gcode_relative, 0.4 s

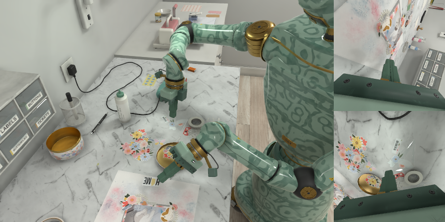R 465 -298 827, 13 7 -99, -90 -42 -15, 0. L 634 -87 802, 86 -9 -50, 50 -5 87, 0. Camera 829 335 1458, -36 -67 -64, -86 51 -5

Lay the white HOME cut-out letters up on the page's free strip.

T2 G91 G1 X2.4 Y0.8 Z-7.6 A0.0 B0.0 C0.6 S0.0
